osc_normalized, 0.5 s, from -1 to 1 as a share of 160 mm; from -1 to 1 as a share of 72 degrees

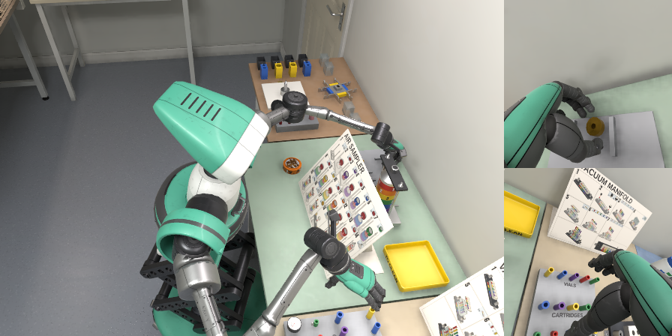R 475 -214 248, 0 0 -100, 100 0 0, 96, tips 15 -12 123, 21 106 124, 4 106 125, -13 107 122, -28 104 102. L 608 501 33, 0 0 -100, -69 -73 0, 41, tips 15 -19 125, 24 -75 125, 6 -75 125, -10 -40 66, -21 -39 60. Base. Camera 336 -745 1188, -16 67 -72, 97 25 2

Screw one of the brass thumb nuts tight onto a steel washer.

[0.000, 0.000, 0.000, 0.000, 0.000, 0.000, -1.00, 0.000, 0.000, 0.000, 0.000, 0.000, 0.000, 0.000, 0.000, 0.000, 0.000, 0.000, 0.000, 0.000, 0.000, 0.000, -0.001, 0.002, -0.061, 0.000, 0.000, 0.000, 0.15, 0.000, 0.000, 0.000, 0.000, 0.000, 0.000, 0.000, 0.000, 0.000, 0.000, 0.000, 0.000, 0.000, 0.000, 0.000, 0.000, 0.000, 0.000]
